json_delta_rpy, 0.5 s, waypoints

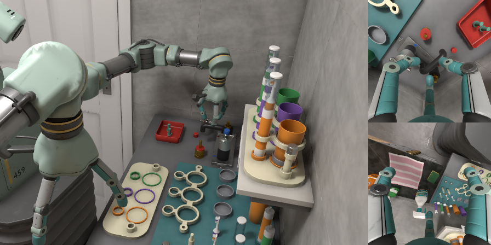R 360 -163 396, 0 0 -100, 0 100 0, 142, tips 0 -82 147, 71 41 147, -71 41 147. L 388 606 152, -1 4 -100, -100 7 1, 44, tips 0 30 147, 26 -15 146, -26 -15 146. Base. Camera 669 -507 841, -28 80 -53, 93 37 7

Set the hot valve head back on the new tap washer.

{"right": {"position": {"x": 0.5, "y": 0.4, "z": -0.1}}, "left": {"position": {"x": -19.8, "y": -49.6, "z": -56.1}, "rotation": {"roll": -2.2, "pitch": -0.3, "yaw": -9.1}, "thumb": {"thumb_x": 0.0, "thumb_y": 0.1, "thumb_z": 0.0}, "index": {"index_x": 0.1, "index_y": -0.1, "index_z": -0.1}, "middle": {"middle_x": -0.1, "middle_y": -0.1, "middle_z": 0.0}}, "base": {"forward": 0.3, "left": -0.2, "turn_left": 0.0}}
